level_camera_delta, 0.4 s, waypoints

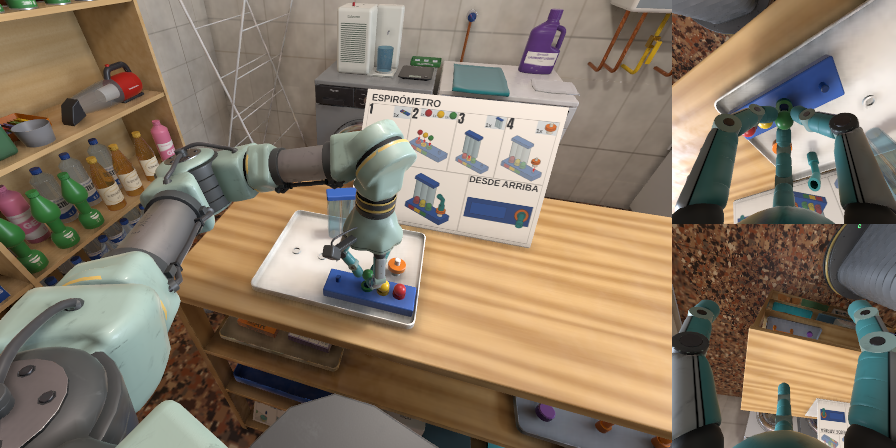R 584 264 -25, 0 100 0, -84 0 54, 142, tips 0 -82 147, 71 41 147, -71 41 147. L 58 445 380, 0 100 0, -96 0 29, 17, tips 0 17 146, 14 -8 146, -14 -8 146. Base. Head 33 41. Camera 513, 0 65 76, 100 0 0

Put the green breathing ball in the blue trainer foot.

R500500500500500500500 L500516500500500500485t500494498i492504496m508505496 B500500500 E499500
